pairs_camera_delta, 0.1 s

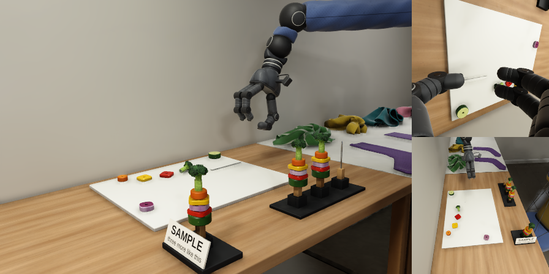R 140 -39 1106, -33 92 -19, -71 -38 -60, 48, tips 0 -36 159, 15 34 160, -15 34 160. Camera 349, -4 -98 -21

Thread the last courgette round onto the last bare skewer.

position x=-33 y=+15 z=+41 rotation rx=+10.2 ry=-7.9 rz=-5.7 index index_x=+0 index_y=+0 index_z=+0 middle middle_x=+0 middle_y=+0 middle_z=+0
